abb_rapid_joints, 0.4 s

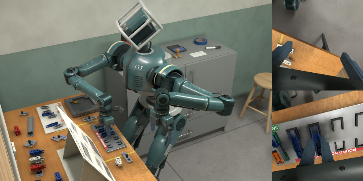R joints 82 8 -96 104 -99 85 -70, 337 49 831, 0 0 -100, 21 98 0, 14. L joints 103 102 -84 135 -79 105 -146, 255 390 977, 0 0 -100, 0 100 0, 110. Torso joints 338. Base. Camera 1107 1306 1942, -53 -68 -50, -78 62 -2
T_ROB_R: MoveAbsJ [81.7,7.8,-95.8,104.2,-99.5,85.1,-70.4], vmax, fine, tool0;
T_ROB_R: g_MoveTo 14.2;
T_ROB_L: MoveAbsJ [102.5,102.1,-84.0,135.1,-78.7,104.7,-145.7], vmax, fine, tool0;
T_ROB_L: g_MoveTo 110.0;
Set_torso [338.0];
Set_base [0.0,0.0,0.0];

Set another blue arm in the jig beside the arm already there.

T_ROB_R: MoveAbsJ [81.5,7.7,-96.1,104.1,-99.8,84.8,-70.4], vmax, fine, tool0;
T_ROB_R: g_MoveTo 24.3;
